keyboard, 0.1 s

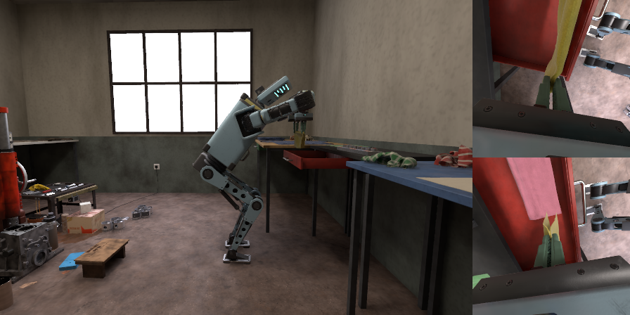R 448 3 1581, 0 100 0, -100 0 3, 3. L 450 2 1788, 0 100 -1, -100 0 2, 7. Base. Camera 921, 0 11 99, 100 0 0

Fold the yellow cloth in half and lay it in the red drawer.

R> a9 f4 x3 L> a9 f4 x3
